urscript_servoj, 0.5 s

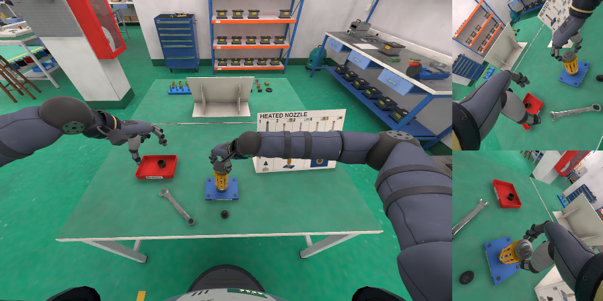R joints 80 28 -96 108 51 -54 48, 497 20 181, 0 1 -100, 72 69 1, 46, tips 12 17 124, 25 76 125, 7 78 125, -11 43 56, -22 42 51. L joints 87 74 -81 127 78 -62 26, 466 239 309, 0 0 -100, -87 49 0, 80, tips 15 1 125, 24 -94 126, 6 -94 125, -10 -41 67, -21 -39 60. Torso joints 776. Base. Head 0 48. Camera 129 0 686, 67 0 -74, 0 -100 0
servoj([1.3896, 0.4969, -1.6756, 1.8878, 0.8915, -0.9484, 0.8326]) # right
rq_move(133) # right
set_thumb([0.012, 0.017, 0.124]) # right
set_index([0.025, 0.076, 0.125]) # right
set_middle([0.007, 0.078, 0.125]) # right
set_ring([-0.011, 0.043, 0.056]) # right
set_little([-0.022, 0.042, 0.051]) # right
servoj([1.5202, 1.2919, -1.4127, 2.2104, 1.3542, -1.0784, 0.4593]) # left
rq_move(41) # left
set_thumb([0.015, 0.001, 0.125]) # left
set_index([0.024, -0.094, 0.126]) # left
set_middle([0.006, -0.094, 0.125]) # left
set_ring([-0.010, -0.041, 0.067]) # left
set_little([-0.021, -0.039, 0.060]) # left
set_torso([0.776])
set_base([0.000, 0.000, 0.0000])
set_head([0.0008, 0.8373])

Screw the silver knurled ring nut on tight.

servoj([1.3881, 0.4943, -1.6748, 1.8872, 0.8879, -0.9512, 0.8390]) # right
rq_move(101) # right
set_thumb([0.014, 0.010, 0.124]) # right
set_index([0.024, 0.083, 0.125]) # right
set_middle([0.006, 0.083, 0.125]) # right
set_ring([-0.010, 0.042, 0.063]) # right
set_little([-0.021, 0.040, 0.057]) # right
set_middle([0.006, -0.095, 0.125]) # left
set_little([-0.021, -0.039, 0.059]) # left
set_base([0.000, 0.000, 0.0003])
